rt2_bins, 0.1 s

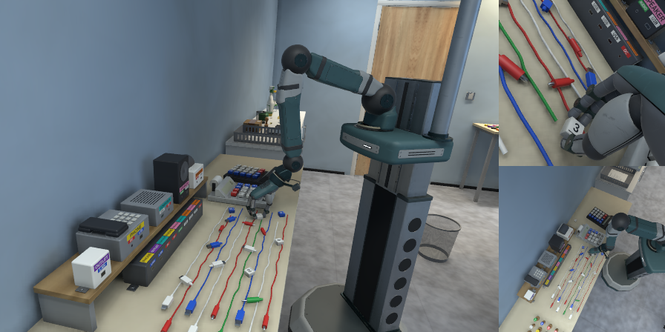R 476 -39 817, 3 -3 -100, 100 -9 3, 20, tips 15 26 125, 24 61 126, 6 61 126. Base. Camera 846 963 1373, -29 -90 -32, -96 29 5

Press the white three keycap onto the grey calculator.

0 128 128 128 128 128 128 244 128 131 127 128 127 127 128 127 127 128 128 128
